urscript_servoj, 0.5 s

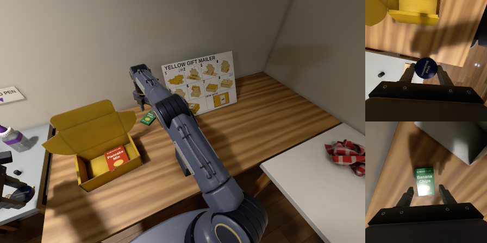R joints -18 70 -32 29 10 86 58, 676 -129 63, 0 -1 -100, -81 -59 0, 66. L joints -10 11 -32 99 -6 66 -102, 404 347 131, 2 -14 -99, -99 -11 0, 56. Torso joints 420. Base. Camera 46 -33 634, 62 -29 -73, -43 -90 0
servoj([-0.3060, 1.2259, -0.5619, 0.5136, 0.1722, 1.4927, 1.0105]) # right
rq_move(101) # right
servoj([-0.1818, 0.1967, -0.5527, 1.7314, -0.0983, 1.1515, -1.7847]) # left
rq_move(125) # left
set_torso([0.420])
set_base([0.000, 0.000, 0.0000])

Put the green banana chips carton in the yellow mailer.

servoj([-0.2955, 1.2648, -0.5511, 0.5815, 0.1750, 1.3776, 1.0068]) # right
rq_move(120) # right
rq_move(133) # left
set_base([0.000, 0.000, 0.0001])
